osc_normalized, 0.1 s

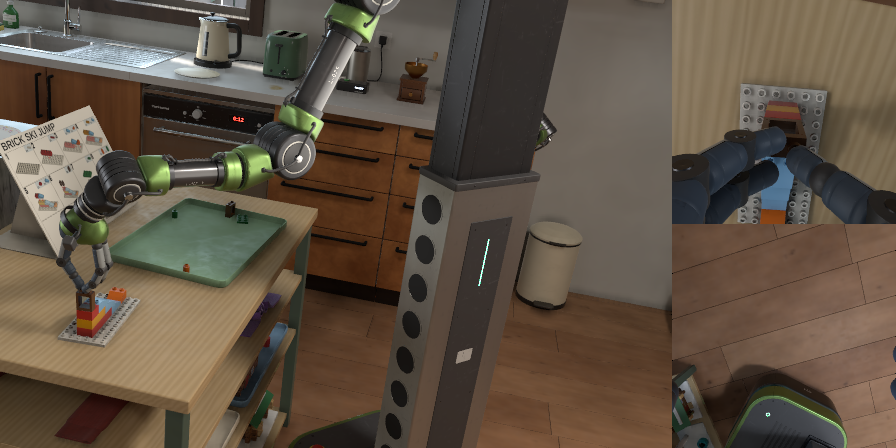R 307 -569 99, 4 -6 -100, -83 -56 0, 126, tips 0 -75 146, 12 74 147, -12 74 147. L 106 775 124, 0 0 -100, 65 76 0, 2, tips 0 10 146, 12 -8 147, -12 -10 147. Base. Camera -1173 1130 814, 75 -54 -38, -54 -83 12

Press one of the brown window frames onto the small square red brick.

[0.000, 0.000, 0.000, 0.000, 0.000, 0.000, -1.00, 0.000, 0.000, 0.000, 0.000, 0.000, 0.000, 0.000, 0.000, 0.000, 0.000, 0.000, 0.000, 0.000, 0.000, 0.000, 1.00, 0.000, -0.002, 0.006, 0.000, 0.000, 0.000, 0.000, 0.008, 0.000, 0.000, 0.000, 0.000]
